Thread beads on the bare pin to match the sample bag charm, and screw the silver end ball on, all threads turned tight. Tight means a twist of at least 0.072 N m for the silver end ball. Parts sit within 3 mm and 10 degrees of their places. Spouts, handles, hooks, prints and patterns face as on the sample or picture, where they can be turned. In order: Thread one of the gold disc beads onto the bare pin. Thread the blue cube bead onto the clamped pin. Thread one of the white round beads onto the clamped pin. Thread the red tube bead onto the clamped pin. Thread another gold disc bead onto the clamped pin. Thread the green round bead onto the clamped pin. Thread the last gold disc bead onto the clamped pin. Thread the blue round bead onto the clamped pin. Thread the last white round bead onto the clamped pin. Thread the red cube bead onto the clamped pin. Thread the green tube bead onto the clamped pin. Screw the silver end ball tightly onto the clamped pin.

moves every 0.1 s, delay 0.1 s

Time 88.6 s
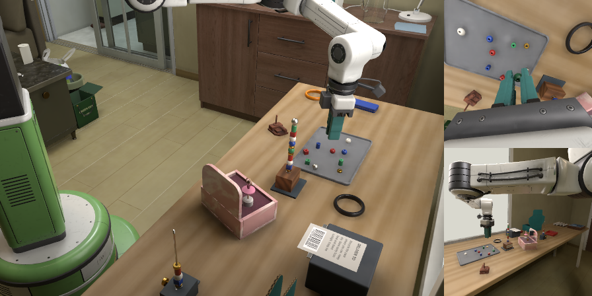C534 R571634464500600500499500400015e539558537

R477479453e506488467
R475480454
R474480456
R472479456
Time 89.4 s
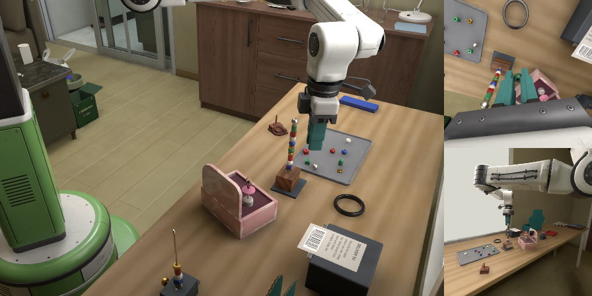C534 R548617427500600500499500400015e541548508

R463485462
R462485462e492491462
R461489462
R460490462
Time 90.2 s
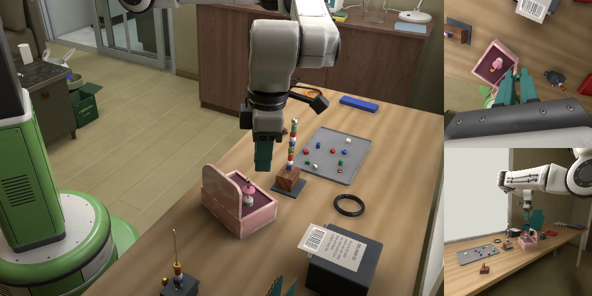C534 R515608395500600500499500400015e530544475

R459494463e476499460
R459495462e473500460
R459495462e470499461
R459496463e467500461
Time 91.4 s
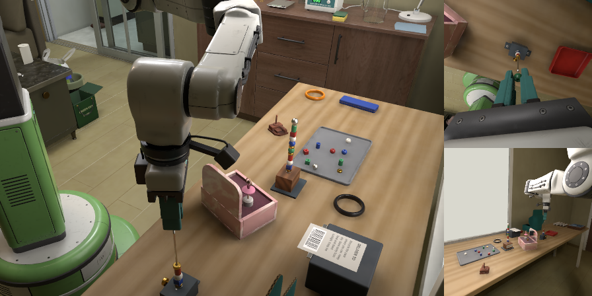C534 R480611363500600500499500400015e503548443

hold
hold
R500504500
R501508500
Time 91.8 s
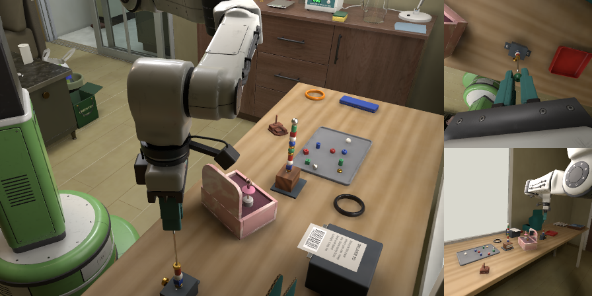C534 R480612363500600500499500400015e503549443

R501510500
R500510500
R500513500
R500517500
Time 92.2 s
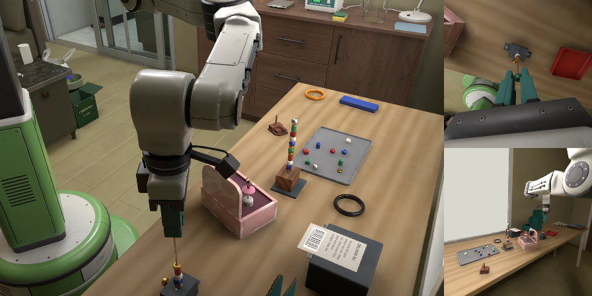C534 R480617363500600500499500400015e503551442

R500524500
R500530500
R500533500e497516498
R500531500e497513499
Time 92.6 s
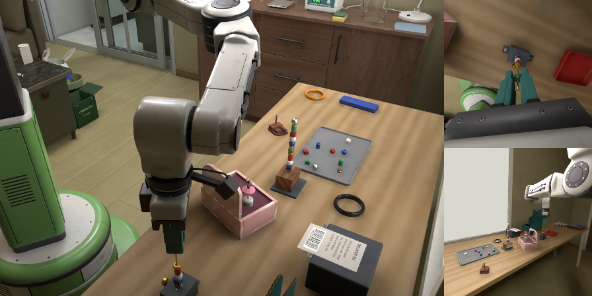C534 R480630363500600500499500400015e502558442

R500524500
R500516500
hold
R500502500
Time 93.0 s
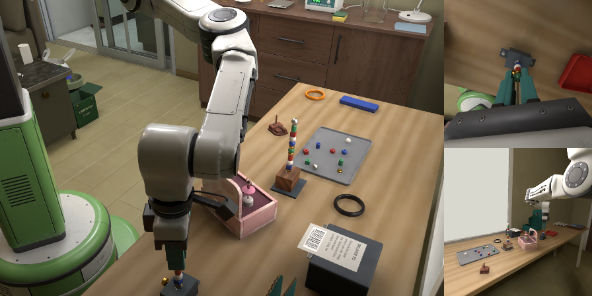C534 R481636363500600500499500400015e501562442

hold
hold
R500499500500500500510
R500499500500500500509
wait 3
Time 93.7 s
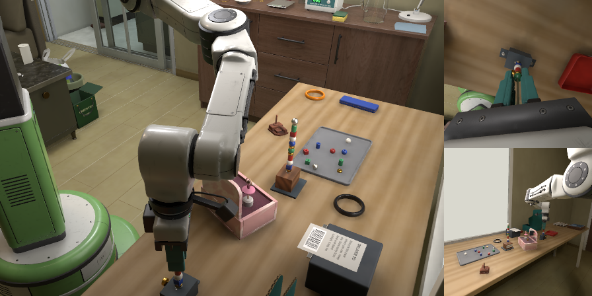C534 R481636363500600500499500400024e501562442

hold
R500497500
R500491500
R499480500
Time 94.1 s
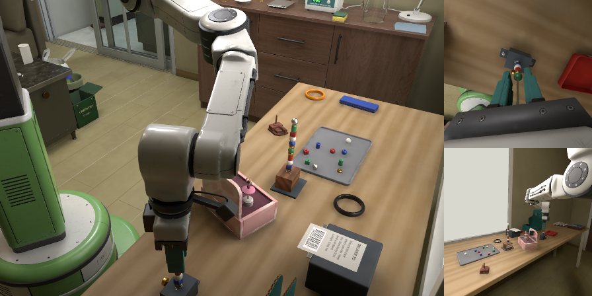C534 R481633363500600500499500400024e501561442

R499468500
R500457500
R501450501e503472502
R507453507e510471509
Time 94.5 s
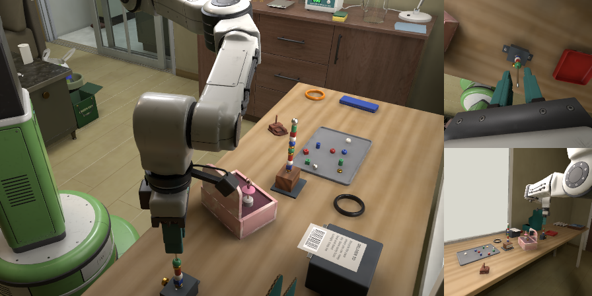C534 R481618363500600500499500400024e503552443

R519463518
R531477528
R538490534
R540498537e535496537
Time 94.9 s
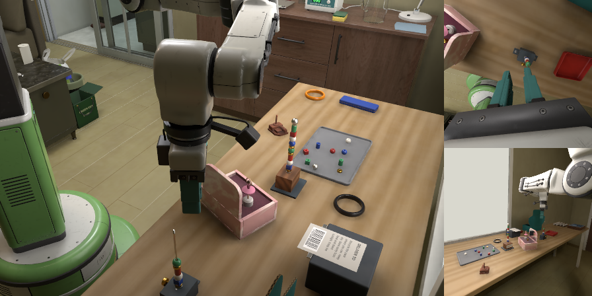C534 R492607374500600500499500400024e515545453

R541502539e533494540
R542503539
R542504538
R542505538
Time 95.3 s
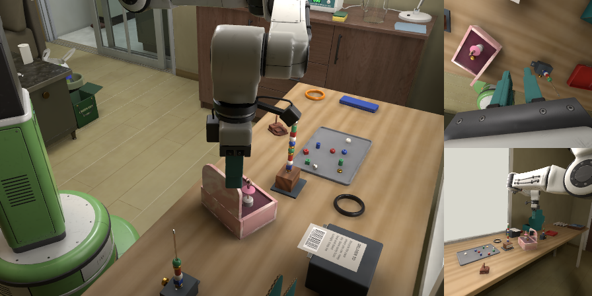C534 R512608392500600500499500400024e528545470

R541507538e521502540
R542510537e518501540
R541511536e515503537
R541514536e513506537
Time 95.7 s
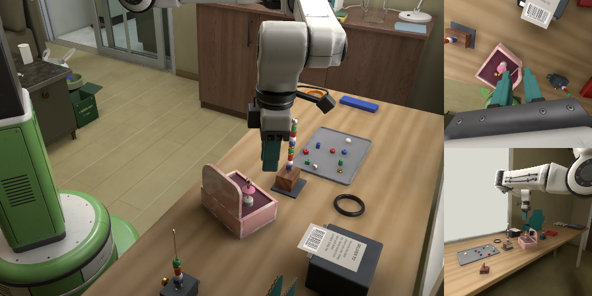C534 R529612407500600500499500400024e536546487

R540516536
R540518536
R539518536e508510535
R538520537e505509533
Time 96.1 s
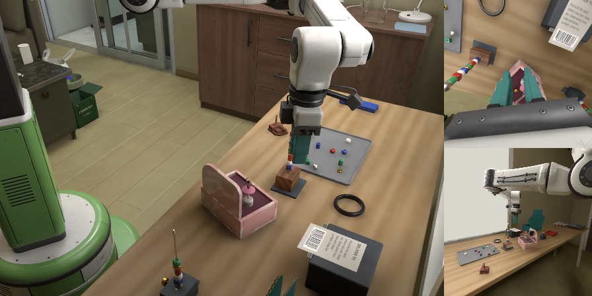C534 R544619421499600500499500400024e540550502

R537522537e504509532
R536524537
R535520537
R534524538
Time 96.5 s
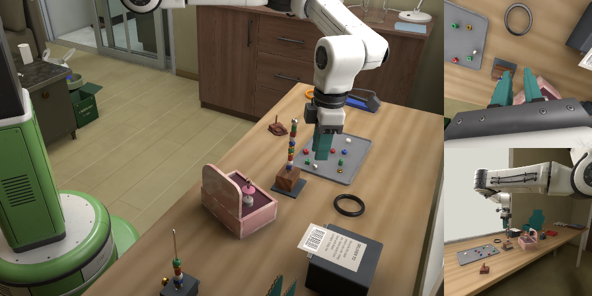C534 R561630438499600500499500400024e541555515

R534524538e499512526
R533525538e498512524
R533526538e498512520
R529528534
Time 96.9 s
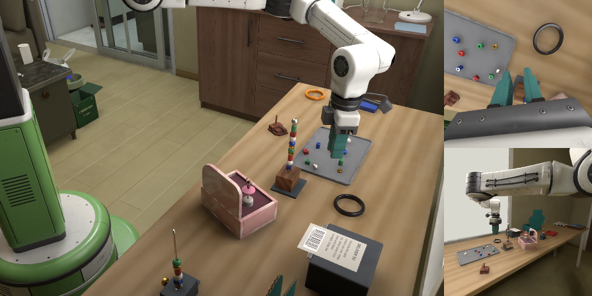C534 R573639452499600500499500400024e541561525

R523528527
R515526518
R507520509
R503512503
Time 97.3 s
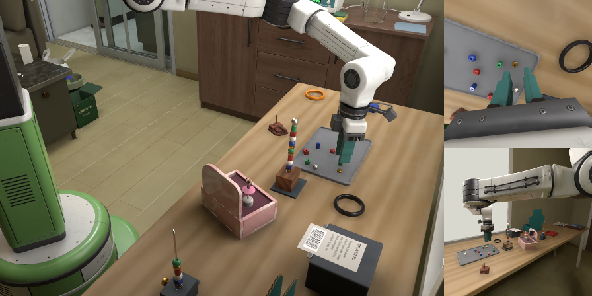C534 R580651461499600500499500400024e539568528

hold
hold
hold
R500503501
R500508502
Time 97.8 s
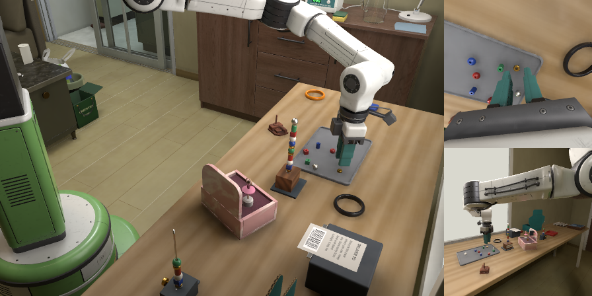C534 R581651461500600500499500400024e539569528

R501515502
R501519502
R500517501
R500512500
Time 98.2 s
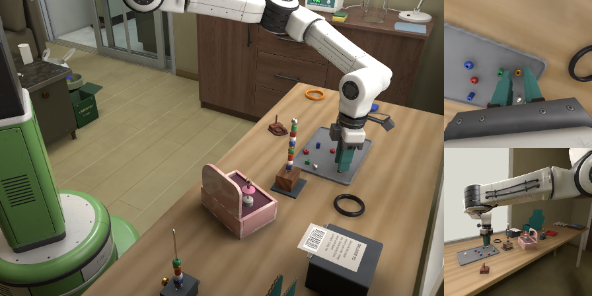C534 R581658462499600500499500400024e539573527

R499506499
hold
hold
R500499500500500499486
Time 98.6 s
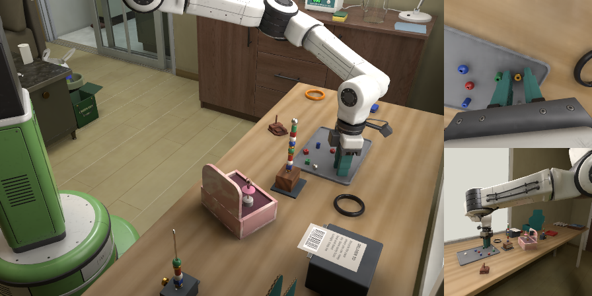C534 R581660461500600500499500400024e538574527

Re501496500
hold
hold
hold
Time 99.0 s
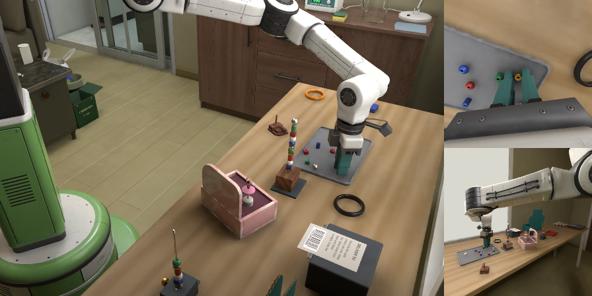C534 R581660461500600500499500400013e539573527

hold
hold
R500500500500500500497
R500500500500500500497
R500500500500500500497
R500500500500500500497
R500500500500500500506
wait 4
R500501500
hold
hold
R500495500
R500487500
R498475497
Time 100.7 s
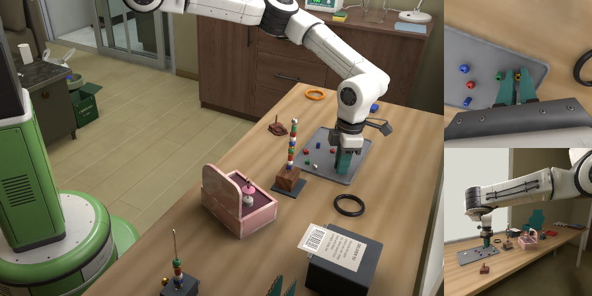C534 R581658461500600500499500400013e539572527

R494466493
R486462483e504475498
R478463473
R472467465
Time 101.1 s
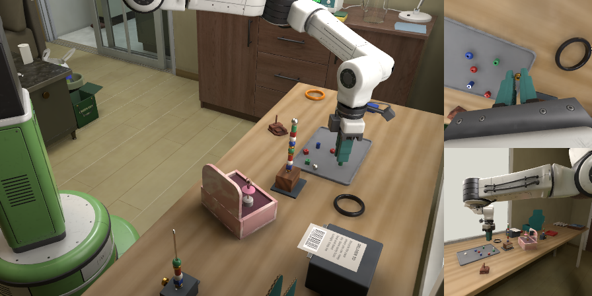C534 R576643455501600500499500400013e540563527

R470471463
R468473462e502484477
R467473462e501484476
R467474462e500484473
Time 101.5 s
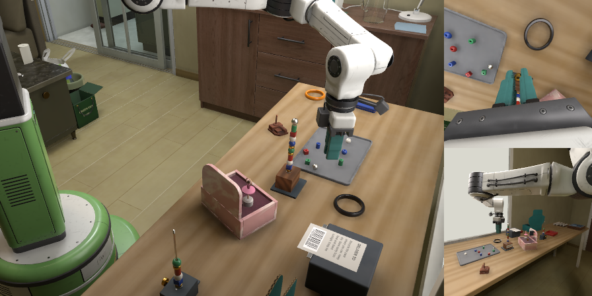C534 R561630437501600500499500400013e541557517

R467475463e499486472
R465476463e497487470
R464476464
R463476464
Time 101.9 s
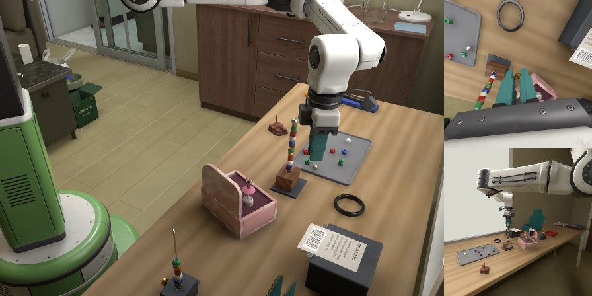C534 R548621424501600500499500400013e540551505

R462478465e493487467
R462479465e492488468
R461480466e490488465
R460482465e488489464
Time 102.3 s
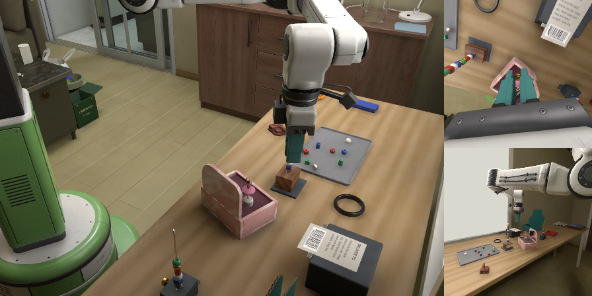C534 R532612409500600500499500400013e537546491

R458485465e486494463
R458486465e484495463
R459488464e481495461
R459491464e479496462
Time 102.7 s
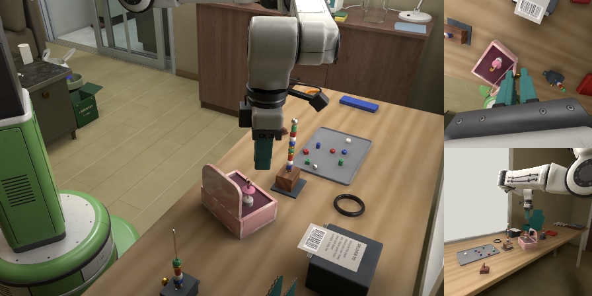C534 R515606394500600500499500400013e530543475

R458493463e476499461
R458495463e473499461
R458497463e470501461
R458498463e467502462
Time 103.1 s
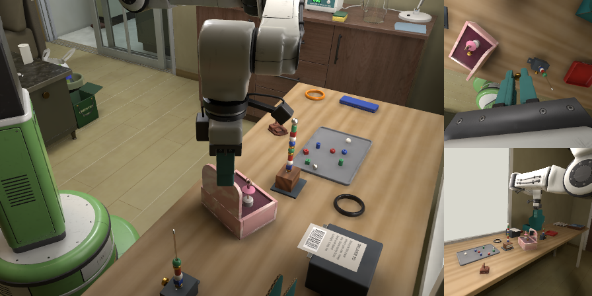C534 R495604377500600500499501400013e519543458

R460501463e464503463
R465507468
R472513474
R484516485
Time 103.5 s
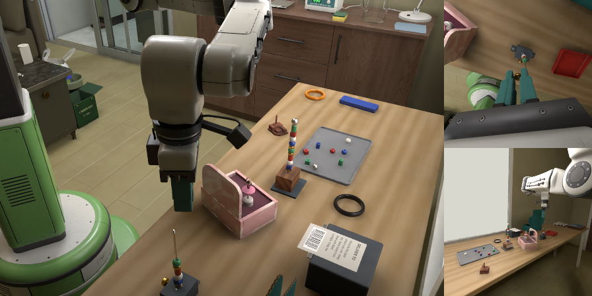C534 R482607365500600501499501400013e504546444

R493513494
R498508499
hold
R500500500
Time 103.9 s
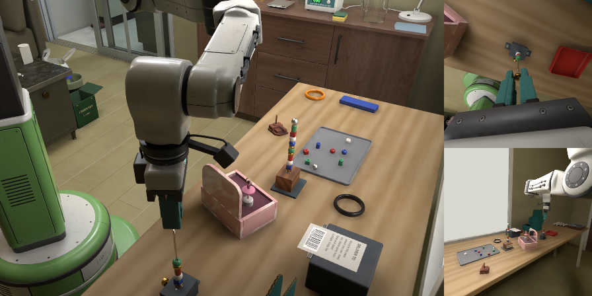C534 R480611363500600500499500400013e503548443

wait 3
R500504500
R501508500
R501511500
R500510500
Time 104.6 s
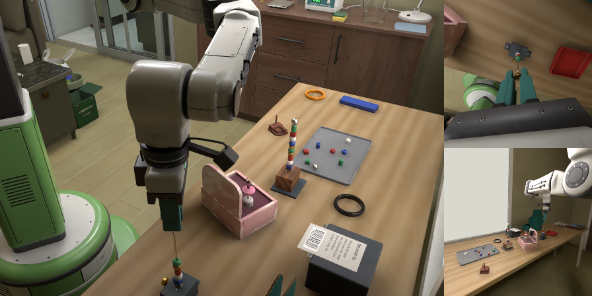C534 R481614363500600500499500400013e503550443

R500511500
R500513500
R500519500e500507499
R500525500
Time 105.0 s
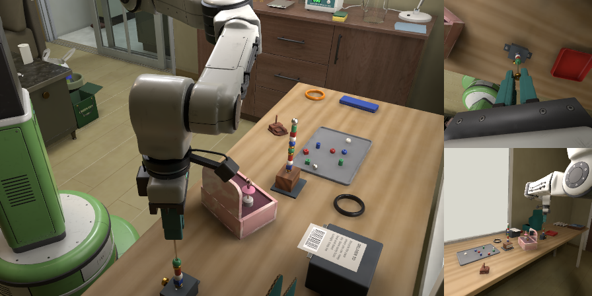C534 R481620363500600500499500400013e503553442

R500529500
R500529500
R500522500
R500514500
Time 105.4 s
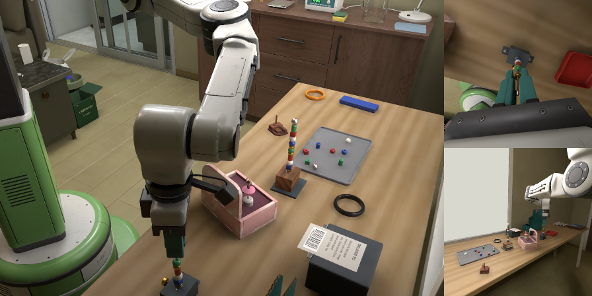C534 R481630363500600500499500400013e502559442

R500506500
hold
hold
R500500500500500500511
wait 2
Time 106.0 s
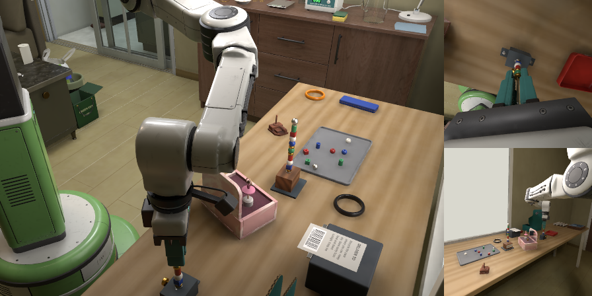C534 R481633363500600500499500400013e501560442

hold
hold
hold
R500498500
R500493500
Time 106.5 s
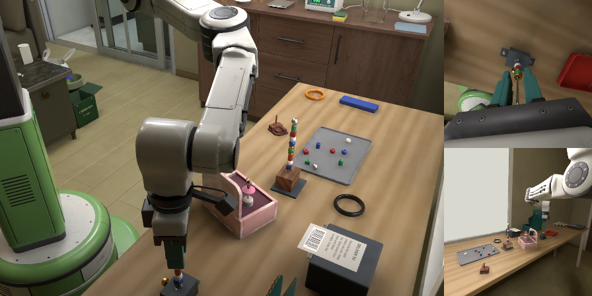C534 R481633363500600500499500400024e501560442

R500486500
R500473500e503482502
R500461501e505476502
R502454503e506473505
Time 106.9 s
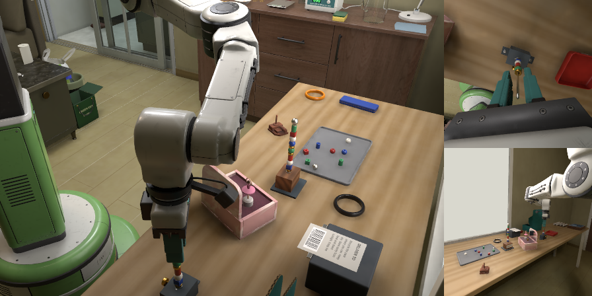C534 R481624363500600500499500400024e503554442

R507455507e509474508
R520465518
R532480531
R540492538
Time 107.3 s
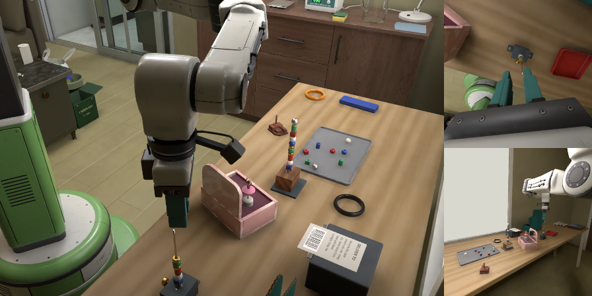C534 R486608369501600500499500400024e511546450

R541498539e536494540
R542501540
R542502540
R542503540e527501542
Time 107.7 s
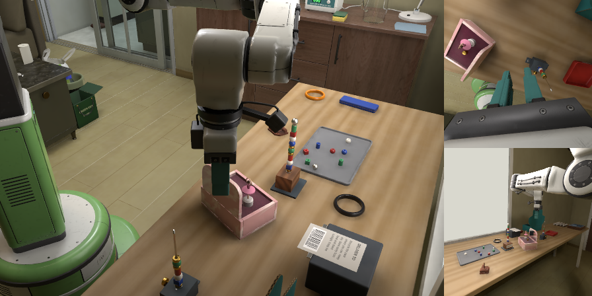C534 R506608387500600500499500400024e526544467

R542505540e524500543
R542506540e521501543
R541508539e518504542
R541510539e515503541
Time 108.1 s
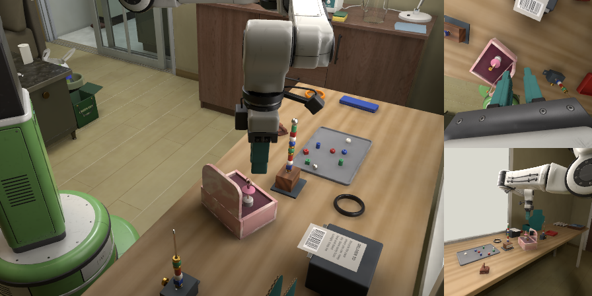C534 R521610402500600500499500400024e535545486

R541511539e513505542
R540512539e511508541
R539514539e508507538
R539516539e506506537
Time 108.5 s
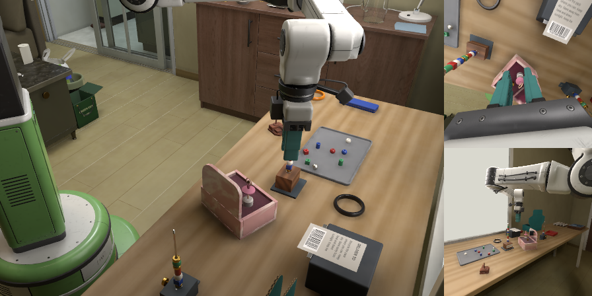C534 R539615418500600500499500400024e540548503

R539517540e505510535
R537517541e503510536
R535520541e502512534
R535520542e501512533
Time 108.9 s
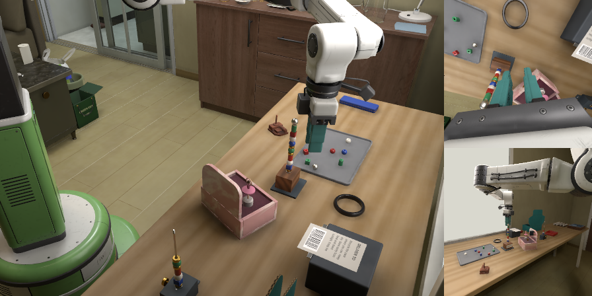C534 R556624438500600500499500400024e541552518

R535518542e499509530
R533521543e498511529
R532520542e497511527
R531521544e496514526
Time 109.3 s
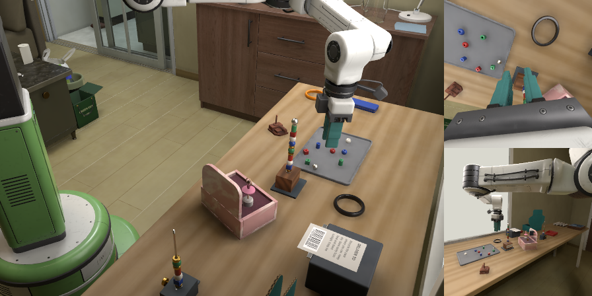C534 R571632455500600500499500400024e540557530

R532520544e495512525
R531522544e495512522
R529522543e494513520
R524524537e495514514
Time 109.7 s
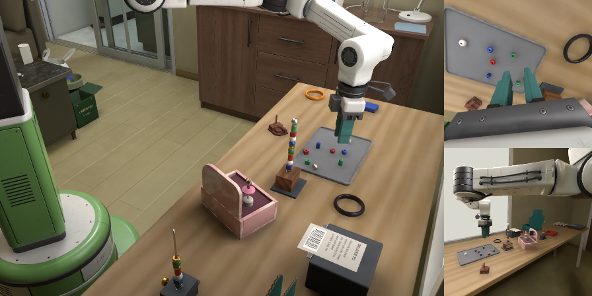C534 R584641474500600500499500400024e538562540

R519527528
R511523517
R505515508
R501508502500500500500
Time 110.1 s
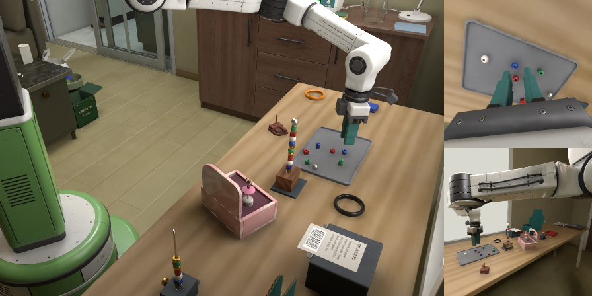C534 R589650482500600500499500400024e537568542

R500503500
hold
hold
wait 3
R500499499
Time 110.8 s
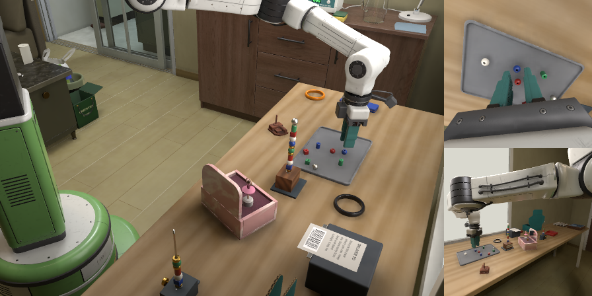C534 R589651482500600500499500400024e537569541

hold
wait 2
R499503501
R499508502
R500515502
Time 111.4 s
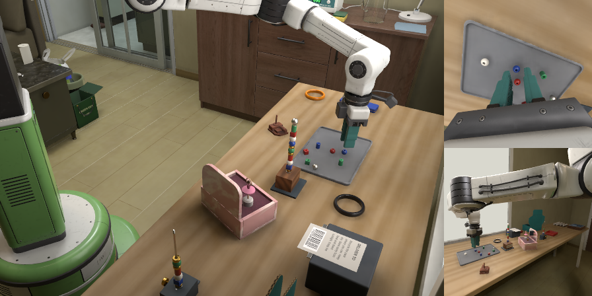C534 R589652482500600500499500400024e537570541

R500519501
R499518500
R500512500
R500506501
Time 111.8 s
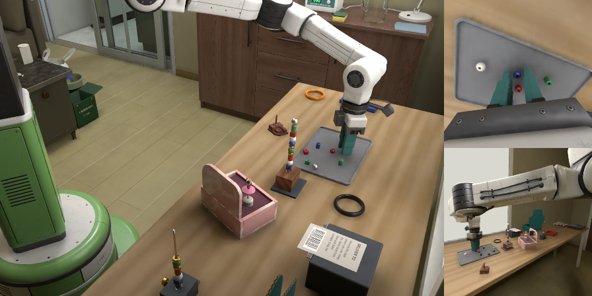C534 R589659483500600500499500400024e536574540

hold
hold
R500499500500500500487
hold
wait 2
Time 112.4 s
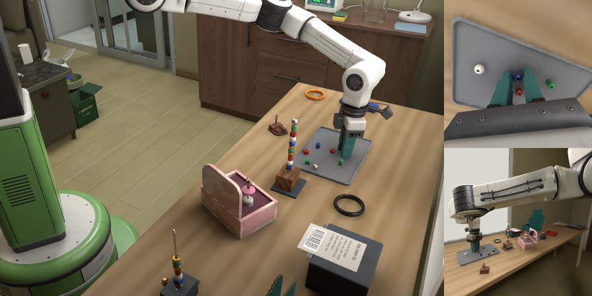C534 R589660483500600500499500400019e536574540

hold
hold
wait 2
R500494500e501492501
R500486499
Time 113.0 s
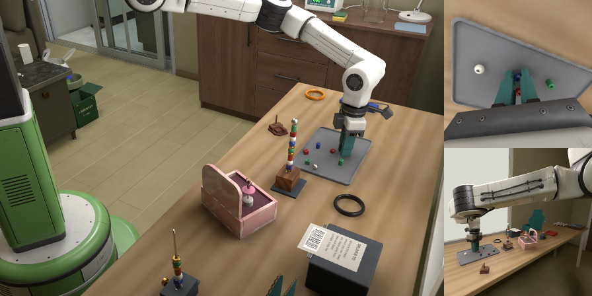C534 R589660483500600500499500400015e536573540

R498473496
R494464491
R486462478
R478466466e506479489
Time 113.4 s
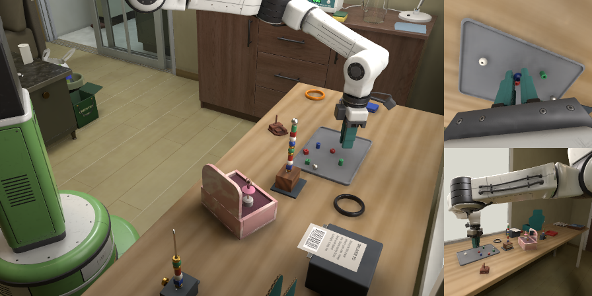C534 R588648480500600500499500400015e537566541

R473471458e506482483
R471475457e506485479
R470477455e505487477
R468477456e505485475
